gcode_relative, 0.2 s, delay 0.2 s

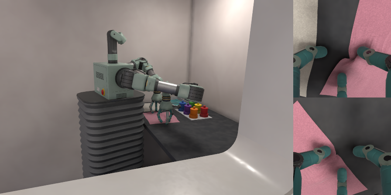R 328 -185 895, 0 -1 -100, -99 -13 0, 44, tips 0 -30 147, 26 15 147, -26 15 147. L 402 38 897, 0 1 -100, 52 -86 -1, 58, tips 0 37 147, 32 -19 147, -31 -18 147. Base. Camera -479 -1257 1396, 50 83 -24, 86 -52 1

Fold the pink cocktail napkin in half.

T1 G91 G1 X0.0 Y0.0 Z0.0 A0.0 B0.0 C0.0 S47.2
T2 G91 G1 X0.7 Y0.5 Z1.4 A-0.2 B0.0 C0.0 S59.1
T2 M100 (middle) -1.7 0.1 0.4
